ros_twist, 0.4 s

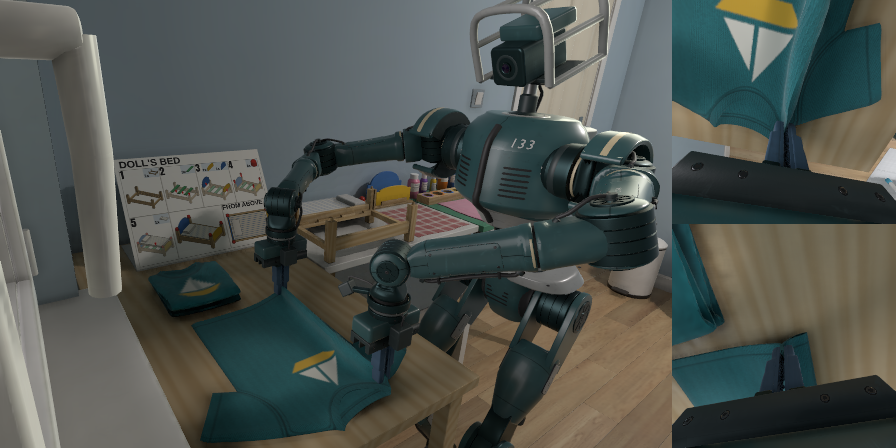R 514 -235 819, 1 -1 -100, -100 -1 -1, 4. L 513 115 820, 0 0 -100, -100 -1 0, 4. Base. Camera 952 547 1312, -56 -75 -35, -81 59 5

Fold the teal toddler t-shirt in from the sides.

right_twist: {linear: {x: -0.008, y: -0.002, z: 0.087}, angular: {x: 0.00, y: 0.00, z: 0.00}}
right_gripper: {position: 0.000}
left_twist: {linear: {x: -0.009, y: 0.001, z: 0.086}, angular: {x: 0.00, y: 0.00, z: 0.00}}
left_gripper: {position: 0.001}
cmd_vel: {linear: {x: 0.000, y: 0.000}, angular: {z: 0.000}}
